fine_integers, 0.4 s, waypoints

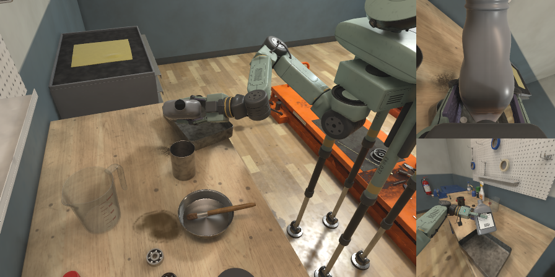R 760 -138 151, 76 -57 -30, -19 -64 74, 55. Camera 917 616 674, -23 -73 -64, -95 30 0
75954,-13795,15070,20109,2512,10684,5549

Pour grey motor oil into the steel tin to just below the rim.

75833,-13701,14420,19029,3425,9780,4999
